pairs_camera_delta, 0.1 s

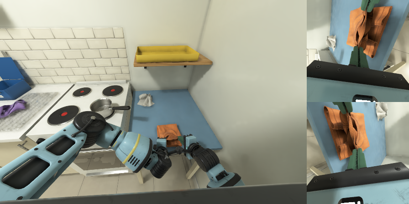R 165 225 629, -28 -8 96, -6 -99 -11, 2. L 58 234 620, 15 -10 98, 4 99 10, 2. Base. Head -3 40. Camera 1448, 0 -76 -64

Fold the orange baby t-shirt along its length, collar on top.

R: position x=+1 y=+12 z=+3 rotation rx=+0.9 ry=-0.1 rz=+0.2 grip=-1 | L: position x=+0 y=+11 z=+4 rotation rx=+1.0 ry=+0.0 rz=+0.0 grip=-1 | base forward=+0 left=+0 turn_left=+0.0
